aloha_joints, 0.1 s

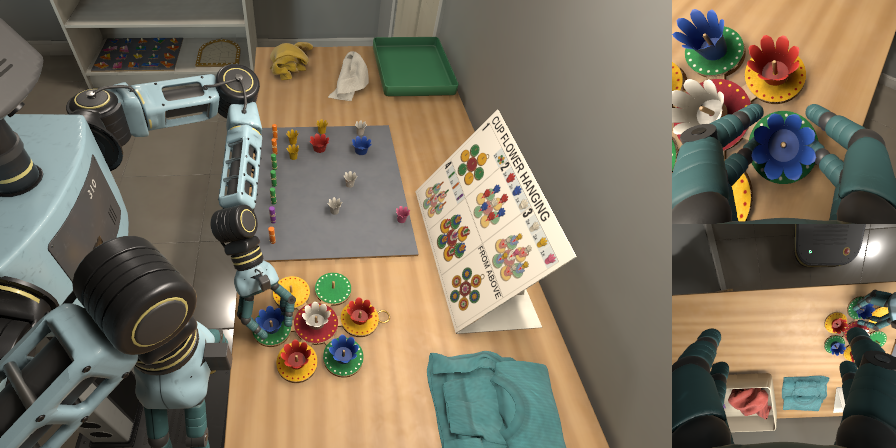R joints 156 66 -118 110 -55 112 134, 353 -301 363, 0 0 -100, 0 100 0, 112, tips 19 -66 131, 19 66 131, -19 66 131, -19 -66 131. L joints 86 35 -111 124 -136 41 -42, 395 -40 42, 31 -56 -77, -87 -49 0, 38, tips 19 27 131, 19 -27 131, -19 -27 131, -19 27 131. Torso joints 648. Base. Camera 491 -485 881, 4 65 -76, 100 -2 3
[1.502, 0.615, -1.939, 2.167, -2.380, 0.721, -0.726, 0.34, 0.019, 0.027, 0.131, 0.019, -0.027, 0.131, -0.019, -0.027, 0.131, -0.019, 0.027, 0.131, 2.720, 1.150, -2.066, 1.918, -0.956, 1.960, 2.347, 1.00, 0.019, -0.066, 0.131, 0.019, 0.066, 0.131, -0.019, 0.066, 0.131, -0.019, -0.066, 0.131, 0.648, 0.000, 0.000, 0.000]

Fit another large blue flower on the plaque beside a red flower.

[1.494, 0.614, -1.941, 2.163, -2.391, 0.720, -0.724, 0.34, 0.019, 0.027, 0.132, 0.019, -0.027, 0.131, -0.019, -0.026, 0.131, -0.019, 0.026, 0.131, 2.720, 1.150, -2.066, 1.918, -0.956, 1.960, 2.347, 1.00, 0.019, -0.066, 0.131, 0.019, 0.066, 0.131, -0.019, 0.066, 0.131, -0.019, -0.066, 0.131, 0.648, 0.000, 0.000, 0.000]
